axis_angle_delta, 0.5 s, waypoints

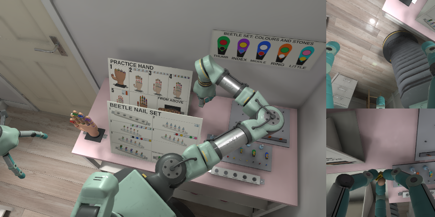R 218 -573 197, 0 -1 -100, -100 6 0, 12, tips 0 -14 147, 11 7 146, -13 8 147. L 441 99 397, 0 0 -100, 0 -100 0, 142, tips 0 82 147, 71 -41 147, -71 -41 147. Base. Camera -131 -108 1149, 41 -28 -87, -68 -73 -8

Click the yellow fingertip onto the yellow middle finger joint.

right position: 8.8 11.4 7.8; rotation: 0.02 0.00 1.00 40.6; gripper: 0.0; thumb: 0.0 0.8 -0.4; index: -1.0 -0.5 -0.5; middle: 1.2 -0.8 -0.6
left position: 0.0 0.1 0.0; rotation: -0.92 -0.35 -0.20 0.1
base: 0.0 0.0 0.0
